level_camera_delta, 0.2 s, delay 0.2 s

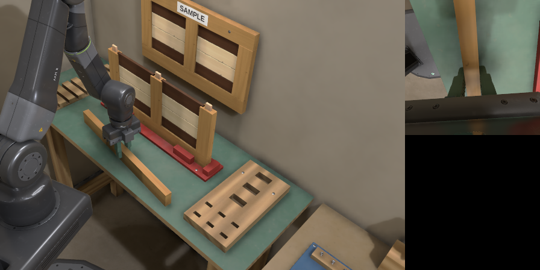R -185 939 952, 0 100 0, 75 0 66, 22. Base. Camera 973, 5 66 75, 100 -8 0

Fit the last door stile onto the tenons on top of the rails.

R500487501500500500478 B500500500
